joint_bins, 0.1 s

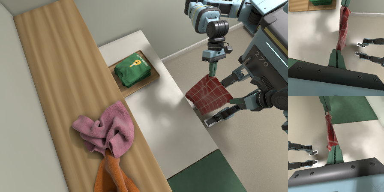R joints 89 50 -55 133 -92 70 -17, 393 -85 329, 20 65 -73, 96 0 26, 2. L joints 124 44 -85 132 -88 71 -3, 387 78 336, 24 -38 -89, -97 0 -26, 2. Torso joints 455. Base. Camera 865 116 1044, -15 -31 -94, -91 42 0

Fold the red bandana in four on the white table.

126 127 127 123 126 126 122 0 128 127 123 124 125 124 125 4 128 128 128 128
